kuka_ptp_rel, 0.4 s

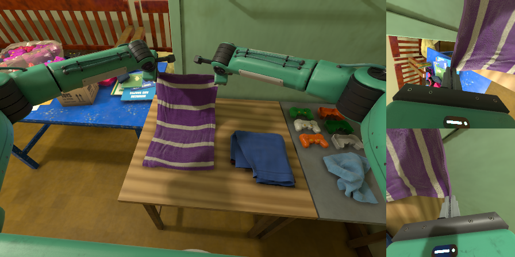R joints 89 16 -97 71 53 -61 -22, 830 -49 992, 66 0 -75, 75 0 66, 3. L joints 85 36 -90 79 52 -58 -34, 830 225 992, 67 1 -74, -74 0 -67, 3. Torso joints 649. Base. Head 5 49. Camera 135 7 1437, 65 5 -75, 8 -100 0

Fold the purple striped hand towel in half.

R: PTP_REL {A1 -1.07, A2 -2.02, A3 0.27, A4 -5.26, A5 -0.21, A6 2.46, A7 -2.23}
R: GRIP(0.3)
L: PTP_REL {A1 -0.75, A2 -2.16, A3 0.33, A4 -4.88, A5 0.26, A6 2.24, A7 -2.10}
L: GRIP(0.0)
